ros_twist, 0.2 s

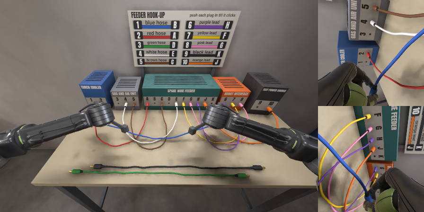R 497 -293 111, 2 -71 -70, 100 2 1, 3, tips 14 34 125, 15 59 126, 6 45 63, -10 43 55, -22 42 50. L 492 318 112, -1 71 -71, -100 -2 0, 2, tips 15 -36 124, 15 -61 125, 7 -45 63, -10 -43 56, -22 -41 51. Base. Camera 113 4 516, 78 1 -62, 1 -100 0

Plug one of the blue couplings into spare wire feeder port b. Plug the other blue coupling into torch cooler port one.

right_twist: {linear: {x: -0.006, y: 0.004, z: 0.005}, angular: {x: 0.00, y: 0.00, z: 0.00}}
right_gripper: {position: 0.000}
right_thumb: {thumb_x: 0.000, thumb_y: 0.000, thumb_z: 0.000}
right_index: {index_x: 0.000, index_y: 0.000, index_z: 0.000}
right_middle: {middle_x: 0.000, middle_y: 0.000, middle_z: 0.000}
right_ring: {ring_x: 0.000, ring_y: 0.000, ring_z: 0.000}
right_little: {little_x: 0.000, little_y: 0.000, little_z: 0.000}
left_twist: {linear: {x: -0.006, y: 0.004, z: 0.002}, angular: {x: 0.00, y: 0.00, z: 0.00}}
left_gripper: {position: 0.000}
left_thumb: {thumb_x: 0.000, thumb_y: 0.000, thumb_z: 0.000}
left_index: {index_x: 0.000, index_y: 0.000, index_z: 0.000}
left_middle: {middle_x: 0.000, middle_y: 0.000, middle_z: 0.000}
left_ring: {ring_x: 0.000, ring_y: 0.000, ring_z: 0.000}
left_little: {little_x: 0.000, little_y: 0.000, little_z: 0.000}
cmd_vel: {linear: {x: 0.127, y: 0.121}, angular: {z: 0.00}}
